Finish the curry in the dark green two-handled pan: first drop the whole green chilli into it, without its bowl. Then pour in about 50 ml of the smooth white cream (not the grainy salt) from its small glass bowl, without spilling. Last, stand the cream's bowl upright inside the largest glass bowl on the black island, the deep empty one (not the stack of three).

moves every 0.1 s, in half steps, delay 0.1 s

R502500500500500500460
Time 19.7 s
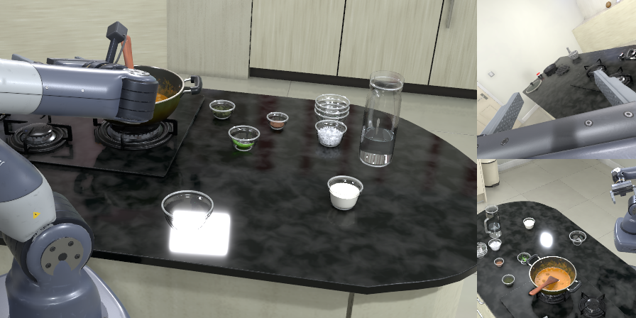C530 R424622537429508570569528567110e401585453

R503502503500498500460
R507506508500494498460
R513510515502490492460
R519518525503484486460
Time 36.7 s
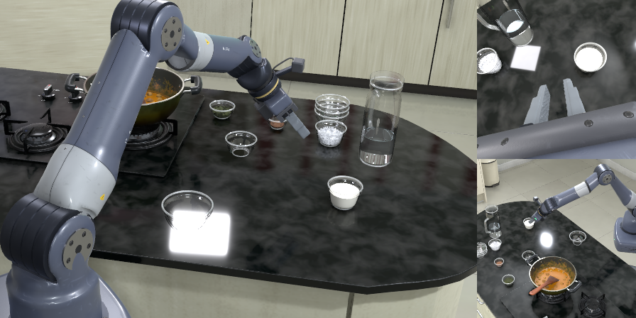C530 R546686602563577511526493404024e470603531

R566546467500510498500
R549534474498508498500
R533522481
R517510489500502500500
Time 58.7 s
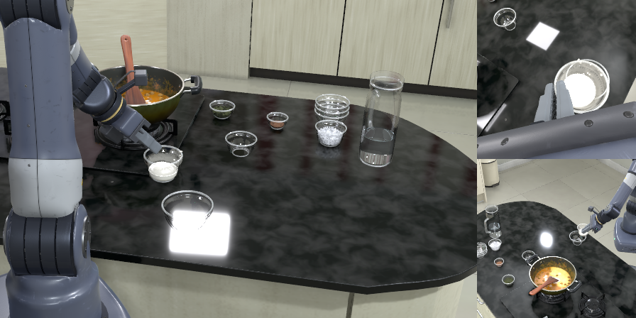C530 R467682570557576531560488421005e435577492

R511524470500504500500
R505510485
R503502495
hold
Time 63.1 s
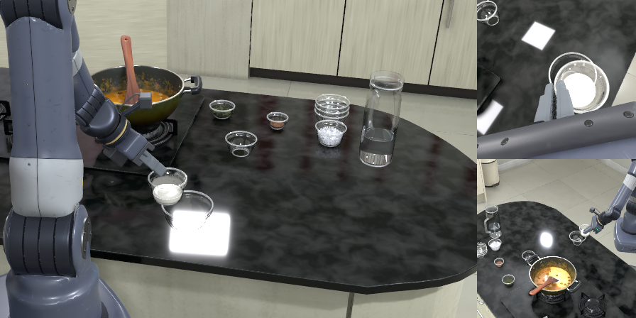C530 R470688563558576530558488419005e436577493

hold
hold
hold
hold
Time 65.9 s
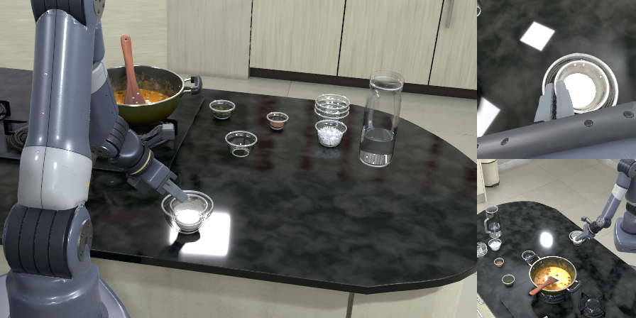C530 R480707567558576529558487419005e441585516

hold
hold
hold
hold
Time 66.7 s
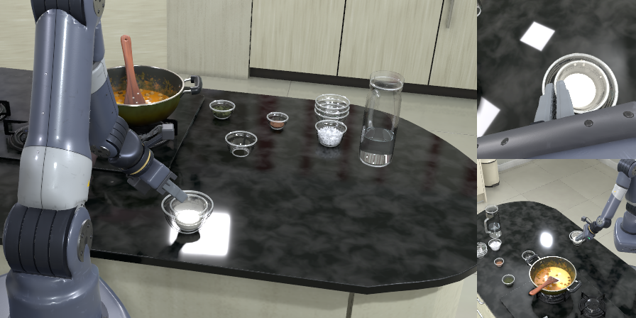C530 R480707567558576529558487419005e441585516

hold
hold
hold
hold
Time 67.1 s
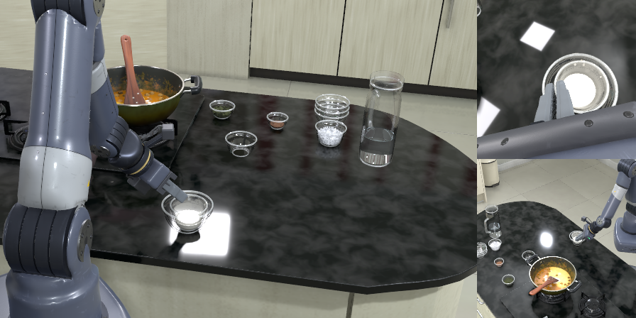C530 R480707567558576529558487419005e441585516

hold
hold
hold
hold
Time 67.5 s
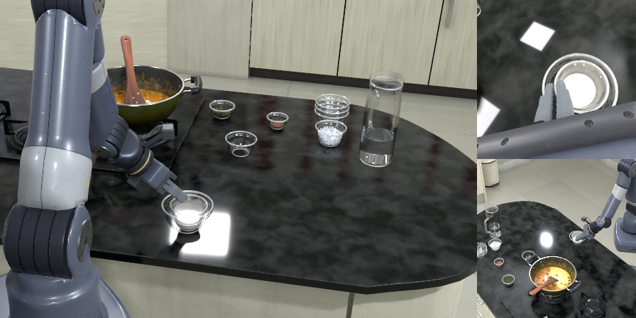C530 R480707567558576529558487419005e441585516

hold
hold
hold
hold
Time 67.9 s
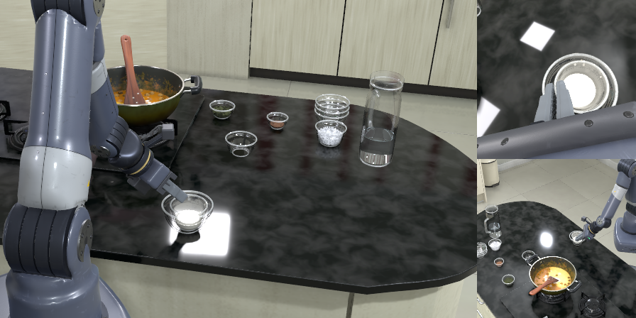C530 R480707567558576529558487419005e441585516

hold
hold
hold
hold
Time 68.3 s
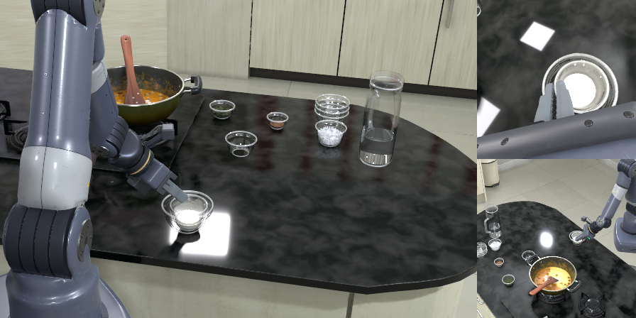C530 R480707567558576529558487419005e441585516

hold
hold
hold
hold
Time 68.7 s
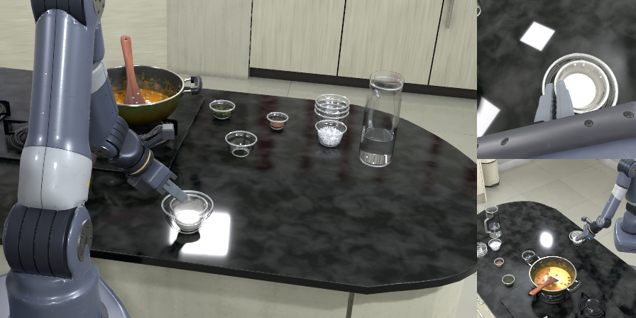C530 R480707567558576529558487419005e441585516

hold
hold
hold
hold
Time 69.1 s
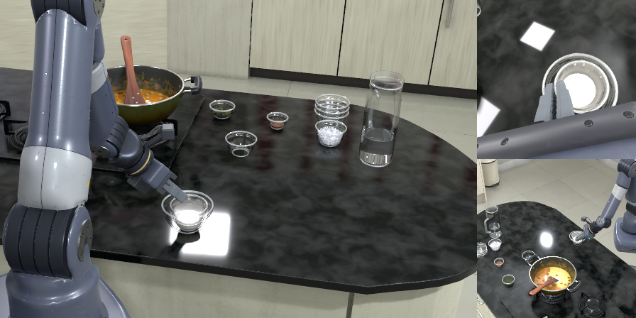C530 R480707567558576529558487419005e441585516

hold
hold
hold
hold
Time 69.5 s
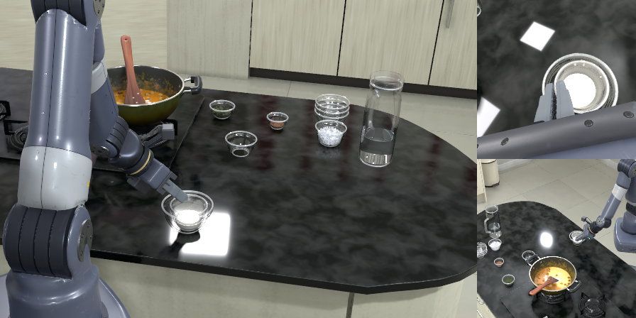C530 R480707567558576529558487419005e441585516

hold
hold
hold
R500502498500500500510
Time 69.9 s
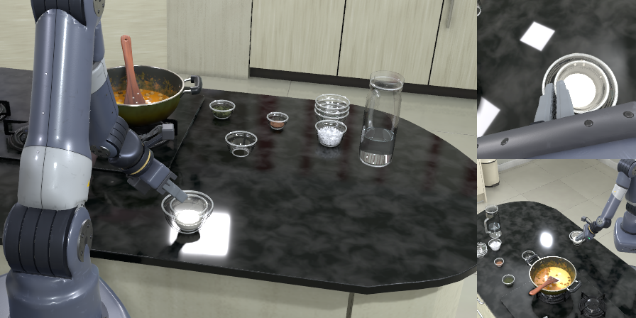C530 R480707567558576529558487419005e441585516

R500502498500500500508
hold
hold
R500498498
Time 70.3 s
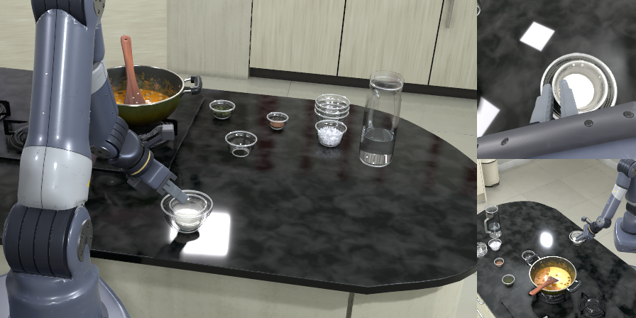C530 R480707567558576529558487419013e441585516

R498494498
R497488497
R491476494
R486464489
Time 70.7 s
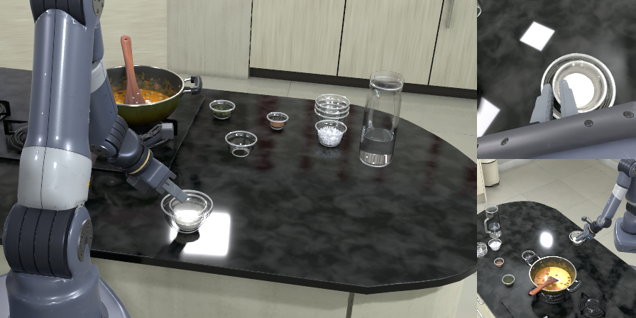C530 R479706567558576529558487419013e441584515

R475450482
R466438476500500500540
R457430472500500500540
R453424469500500502540
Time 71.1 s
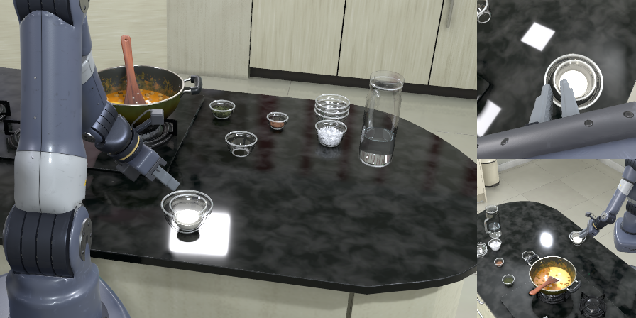C530 R474696564558576530558487419019e437579502

R455428472500500502540
R460438475500500500540
R473456484500500500534
R484474488
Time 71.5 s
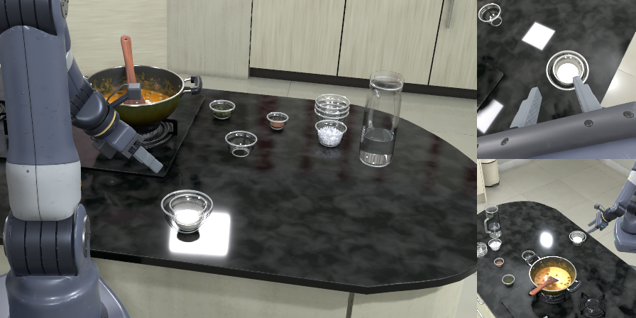C530 R464681558558576530558488419055e435576482

R493488494
hold
hold
hold
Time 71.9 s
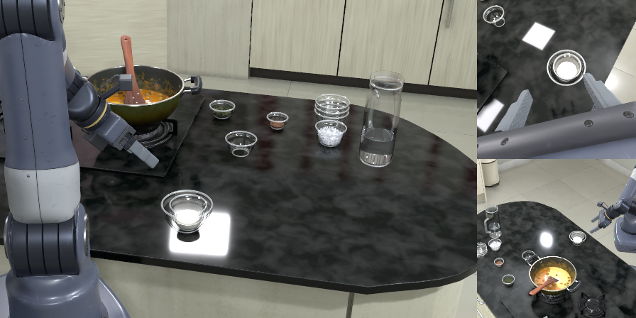C530 R462677557558576530558488419080e435575477

hold
hold
hold
hold
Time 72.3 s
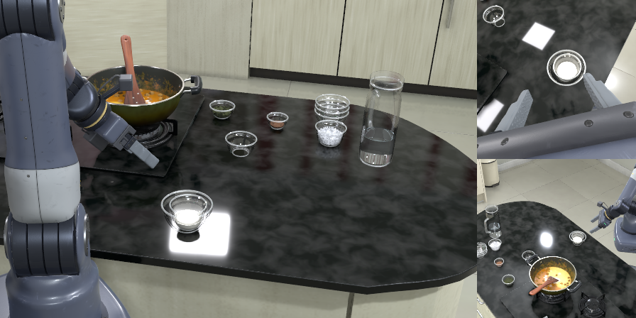C530 R462677557558576530558488419080e435575478

hold
hold
hold
hold
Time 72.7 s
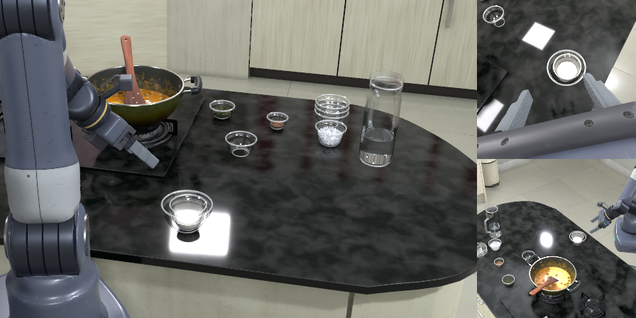C530 R462677557558576530558488419080e435575478

hold
hold
hold
hold
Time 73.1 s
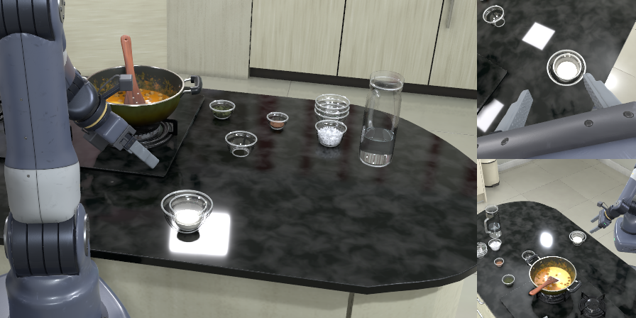C530 R462677557558576530558488419080e435575478

hold
hold
hold
hold
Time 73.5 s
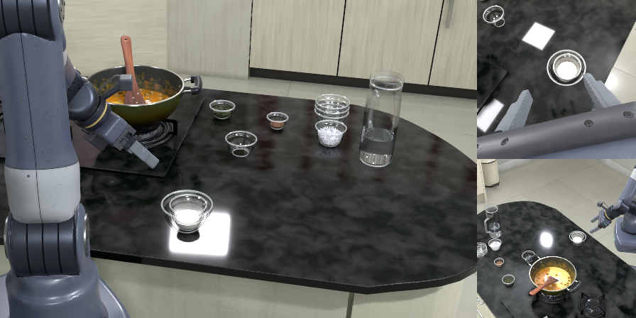C530 R462677557558576530558488419080e435575478

hold
hold
hold
hold
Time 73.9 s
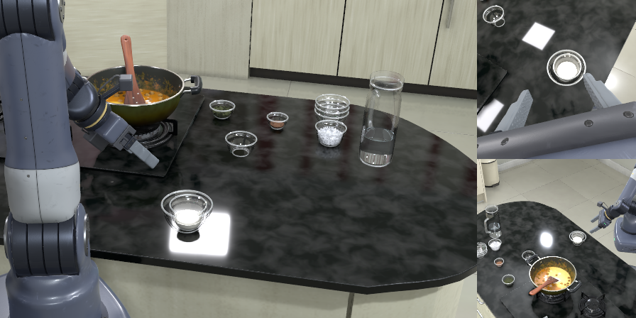C530 R462677557558576530558488419080e435575478

hold
hold
hold
hold
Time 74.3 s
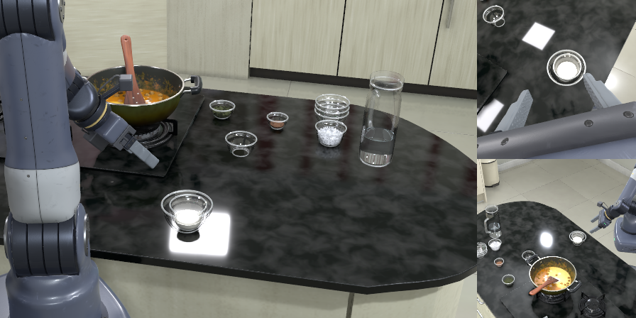C530 R462677557558576530558488419080e435575478

hold
hold
hold
hold
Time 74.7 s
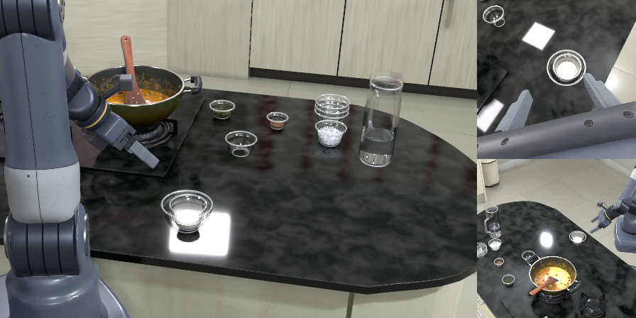C530 R462677557558576530558488419080e435575478

done
